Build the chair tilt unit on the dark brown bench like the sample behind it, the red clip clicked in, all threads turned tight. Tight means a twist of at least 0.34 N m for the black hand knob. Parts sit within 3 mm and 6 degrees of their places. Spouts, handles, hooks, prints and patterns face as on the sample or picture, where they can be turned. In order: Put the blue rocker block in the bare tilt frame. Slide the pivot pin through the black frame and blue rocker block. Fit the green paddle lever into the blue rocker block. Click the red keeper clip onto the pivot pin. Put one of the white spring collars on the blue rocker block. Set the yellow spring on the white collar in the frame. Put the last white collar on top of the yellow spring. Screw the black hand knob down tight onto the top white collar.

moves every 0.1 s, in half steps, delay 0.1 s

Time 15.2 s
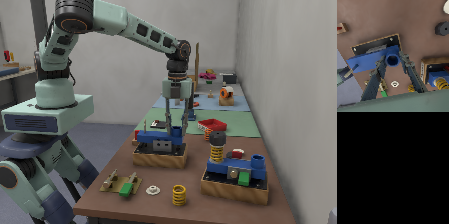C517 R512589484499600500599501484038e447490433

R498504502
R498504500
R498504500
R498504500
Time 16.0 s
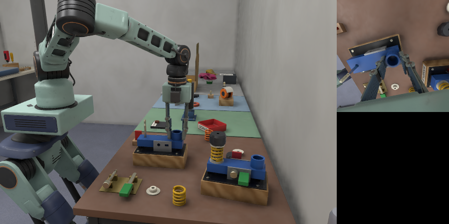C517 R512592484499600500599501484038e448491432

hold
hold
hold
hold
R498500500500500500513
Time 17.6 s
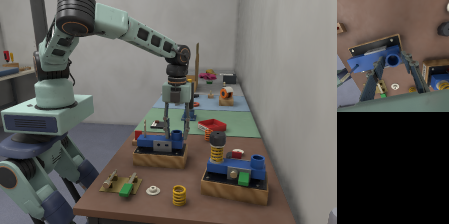C517 R512592484499600500599501484051e448491432

hold
R498480500
R495458495
R477444480
R458444462500500500491
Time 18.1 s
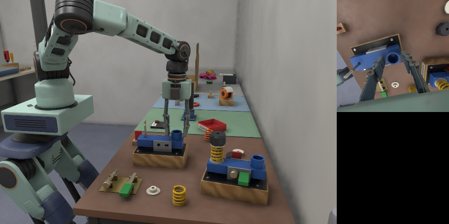C517 R511586483499600500599501484051e443487432

R438456445
R428474437
R422488432
R421496430e399498471
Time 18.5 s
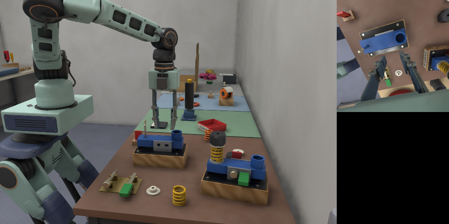C517 R495577469500600500599500484042e422481426

R422506432e403506475
R424516432500498502500e406510480
R428528435
R428538437
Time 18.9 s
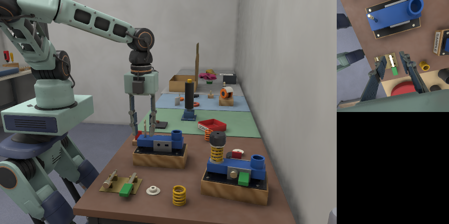C517 R480579456500600500599500484042e401484421

R429548439
R433552442
R436554445
R444548450e440528496
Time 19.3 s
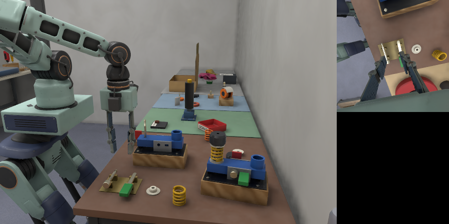C517 R465590443500600501599500485042e385488420

R456536462
R472524475498500500500
hold
R496502497
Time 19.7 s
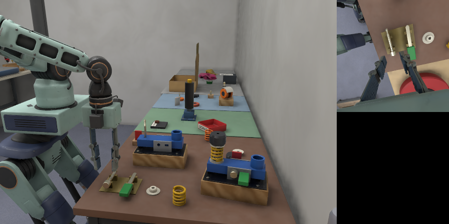C517 R456597435500600500599500485042e378492420

hold
hold
R501514494
R500528490
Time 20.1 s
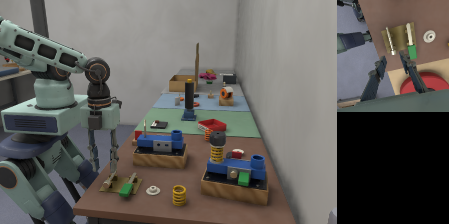C517 R456599435500600500599500485042e378492420

R500534490500502500500
R499536492
R501536496
R500534500
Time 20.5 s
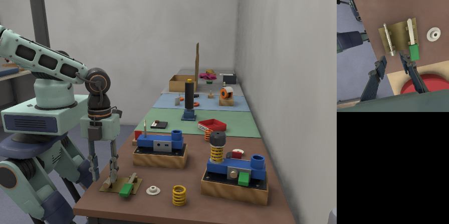C517 R456606433500600500599500484042e380496417

R500528500
R498524500
R500514500
hold
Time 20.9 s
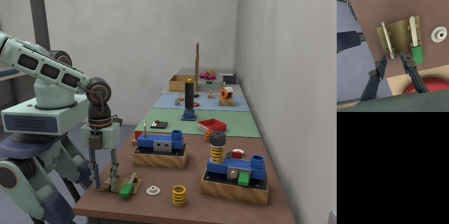C517 R456611433500600500599500484042e381499416

hold
R500498500500500500471
hold
hold
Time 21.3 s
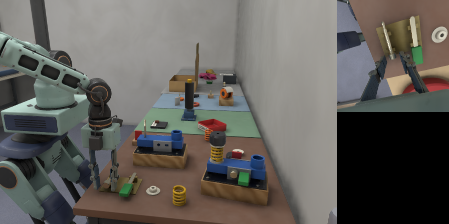C517 R456611433500600500599500484032e381499416

hold
hold
hold
hold
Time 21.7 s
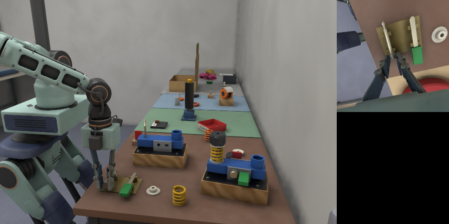C517 R456611433500600500599500484020e381499416

R500500500500500500490
hold
hold
hold
hold
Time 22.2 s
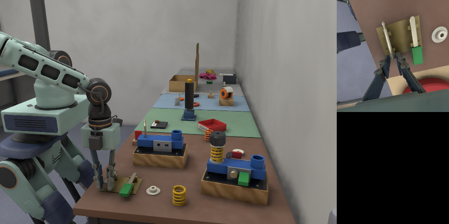C517 R456611433500600500599500484019e381499416

R500482500
R504464503
R522456514e511482506
R546456526e539486498
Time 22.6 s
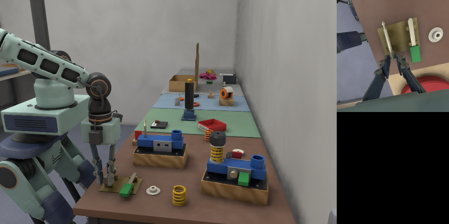C517 R459604435500600500599500484019e382496417

R567468538498500502500e572490492
R580482544
R583490547
R583488547
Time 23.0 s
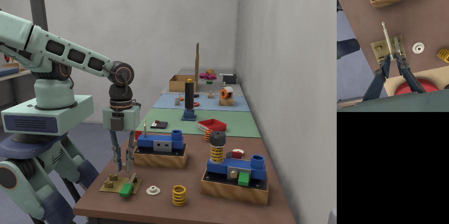C517 R476600445498600498599501484019e401495416

R576490543498500500500
R568492540
R550494531
R533494520
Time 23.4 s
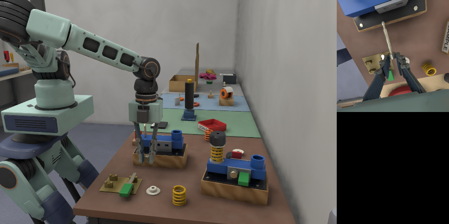C517 R490598452498600497599501484019e418495417

hold
R504500501
hold
hold
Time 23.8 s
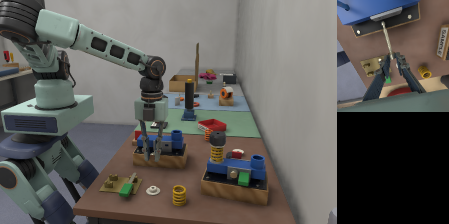C517 R491598453499600497599501484019e420495418

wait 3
R500498502
R501498506500498500500
R502498511
R502500513
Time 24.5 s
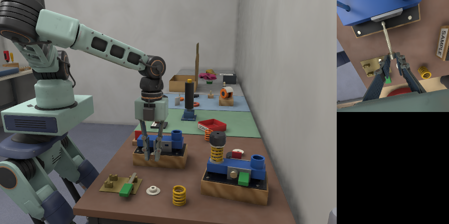C517 R491598454499600497599501484019e420495418

R502500513
R502500511
R502500511
R502500513
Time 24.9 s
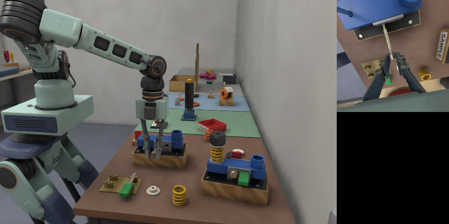C517 R492598457499600498599501485019e422495418

R502500513
R502500511
R502500511
R502500511
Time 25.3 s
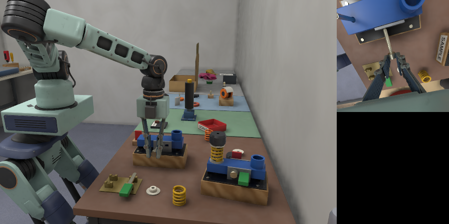C517 R492598459499600498599501485019e423494419

R502500511e506504499
R502500511e508506499
R502502511
R502502511
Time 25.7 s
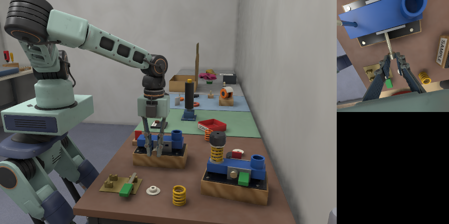C517 R492598461499600498599501485019e425495419

R502502511
R502500513500500500500
R502500513
R502500511
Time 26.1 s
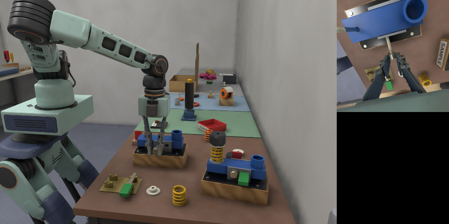C517 R493598464499600498599501485019e426495420

R502502511
R502502511
R502502511500500500500
R502500511
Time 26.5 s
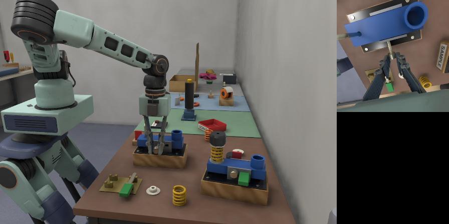C517 R493598466499600499599501485019e428495420

R502500511500500500500
R502500513
R502500513
R502500511
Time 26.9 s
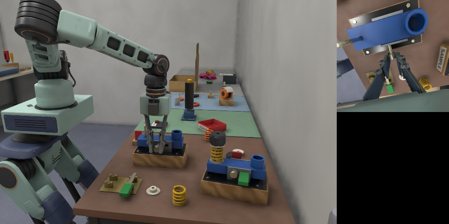C517 R494598469499600499599501485019e430495421

R502500511
R502500511
R502500511
R502500511
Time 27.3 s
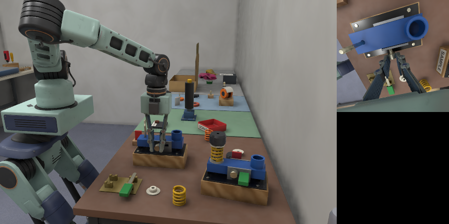C517 R494598471499600499599501485019e431495422

R502500511
R502500511
R502500513
R502502513
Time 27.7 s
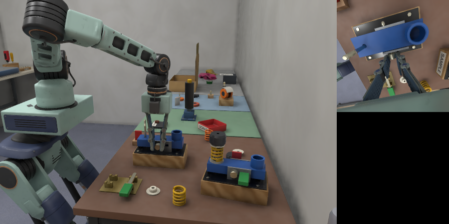C517 R494598474499600499599501485019e433495422

R502502511
R501500508
R502500511
hold
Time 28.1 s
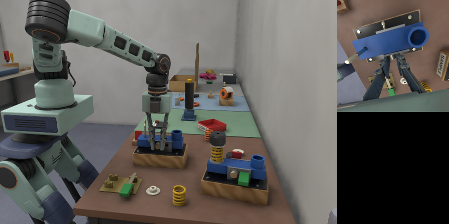C517 R495598475499600498599501485019e434494423

R500500500
hold
hold
hold
hold
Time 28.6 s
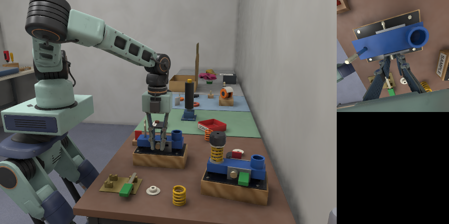C517 R495598475499600498599501485019e434494423

hold
R500500502500500500514
hold
hold
hold
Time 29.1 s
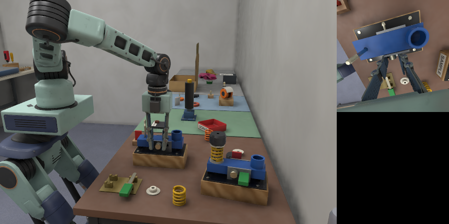C517 R495598475499600499599501485034e434494423

hold
hold
R500482498
R497466493
R485466469
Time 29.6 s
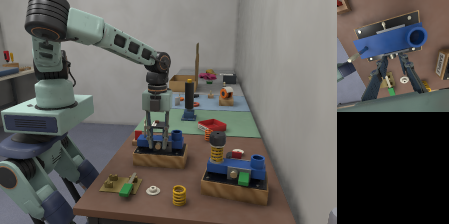C517 R494594474499600498599501485034e432492423

R472480440500500500512
R465496421502500498500
R462508414e416514471
R458514412
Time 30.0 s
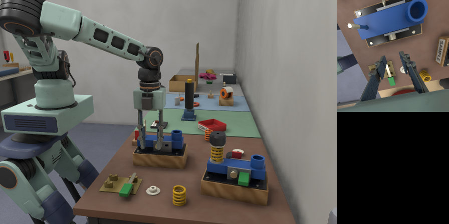C517 R487592458500600500599500485045e416492418

R458514414
R458514412
R460514412
R461512416e438516494
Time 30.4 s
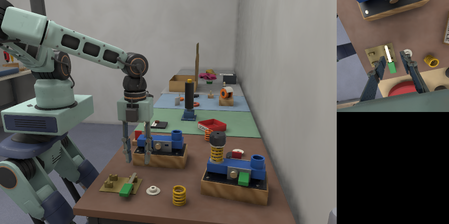C517 R478596439500600500599500485046e399495415

R466510427
R475508445
R484506463
R492504485
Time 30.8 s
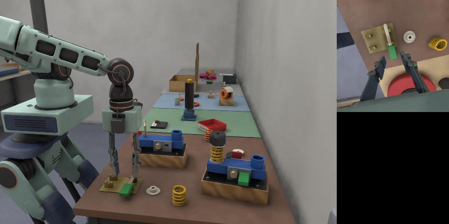C517 R472598426500600500599500485046e391497415

hold
R500500500
hold
R500502500
R500520498
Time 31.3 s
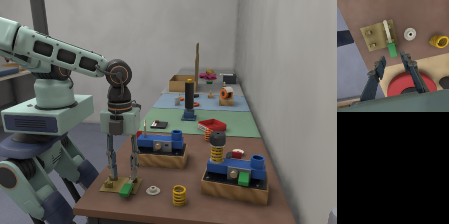C517 R472598426500600499599500485046e391497415

R501538496
R501548496502502500500
R500548498e513512494
R500542498e518496499
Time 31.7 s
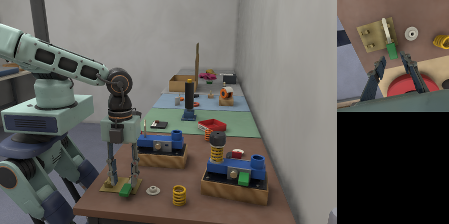C517 R472607425499600500599501484046e393501413

R500528498e514496500
R500516500
hold
hold
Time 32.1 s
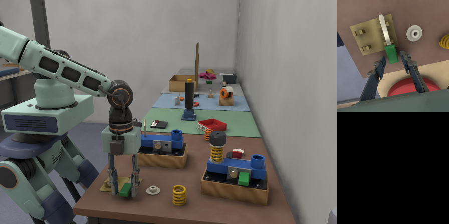C517 R472612425499600500599501484046e395501413

R500498500500500498471
R500500500
hold
hold
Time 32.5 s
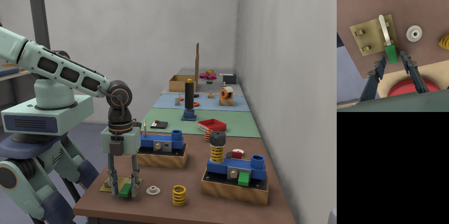C517 R472611425500600500599500484046e395501413

hold
hold
hold
hold
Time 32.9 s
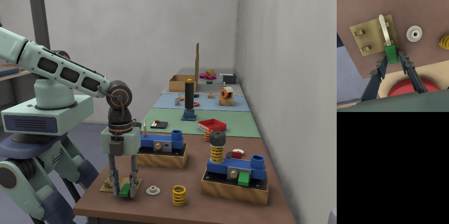C517 R472612425500600500599500484027e395501413

hold
hold
hold
hold
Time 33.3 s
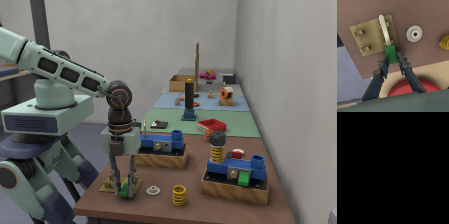C517 R472612425500600500599500484026e395501413

R500478500
R502454502
R510430512
R525418522
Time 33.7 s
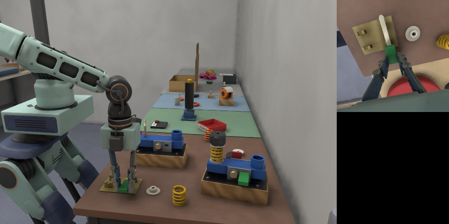C517 R473603426501600500599499484026e393496415

R544420538
R560440553
R572462565
R574486567
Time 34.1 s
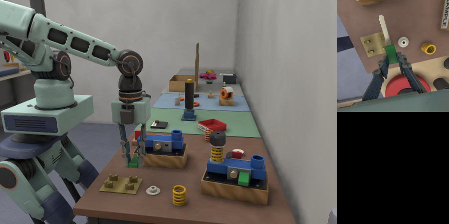C517 R485589437500600500599500484026e405489418

R569514562
R558538552
R535544532500502498500
R514536515e523524494
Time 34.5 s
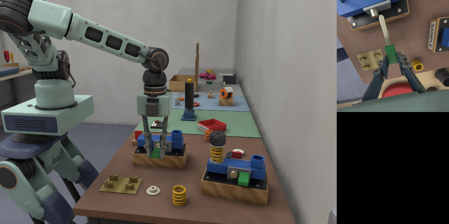C517 R497594448500600500599500484026e421492419

R502520502500500498500
hold
hold
hold
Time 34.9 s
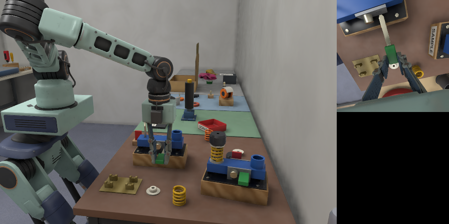C517 R497598449500600500599500483026e422494419

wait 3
R500500502
R501500506500498500500
R503500509
R503498509
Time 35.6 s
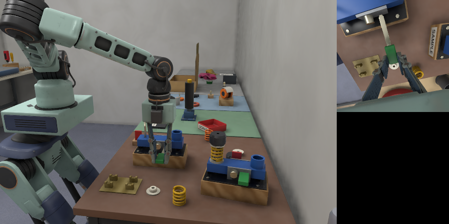C517 R498598450500600500599500484026e423494419

R501498508502500500500
R500500510
R502500511
R503500509
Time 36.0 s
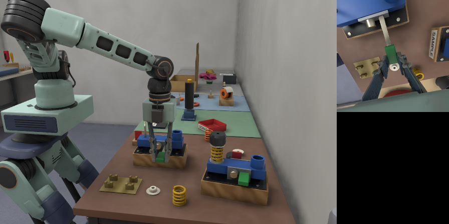C517 R498598452500600500599500484026e424494419

R501500508
R501500508
R501498508
hold
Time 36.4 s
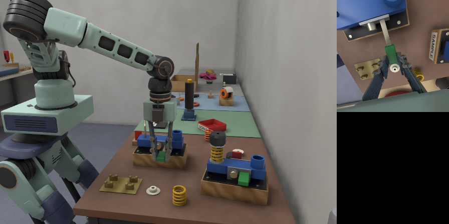C517 R498598453500600500599500484026e424494419

hold
hold
R502500513
R504500523
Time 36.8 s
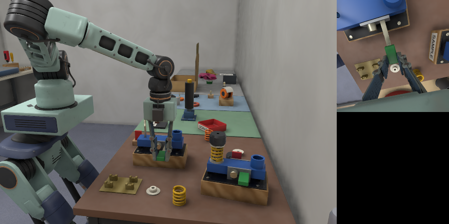C517 R498598454500600500599500484026e425494420

R505500529
R505500531
R505500529
R505500529
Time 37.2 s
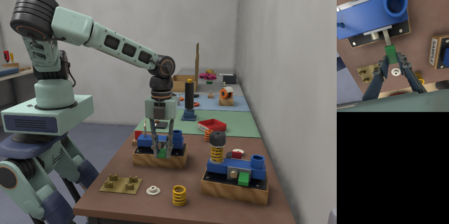C517 R499598459500600500599500484026e428493421

R505500531
R505500531
R505500527
R504500523
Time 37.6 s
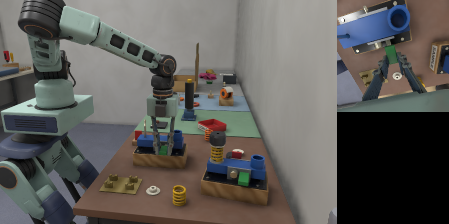C517 R500598465500600500599500485026e432493423

R503500519
R503500517
hold
R501500506
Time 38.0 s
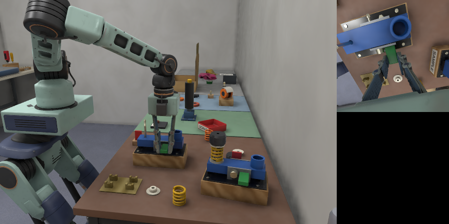C517 R501598468500600500599500485026e434493424

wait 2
R500500500
hold
R500500500500500500500
hold
R500500500500500500514
hold
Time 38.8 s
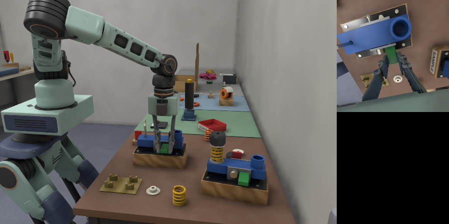C517 R501598468500600500599500485028e433493424

R500500500
hold
hold
hold
R500480502
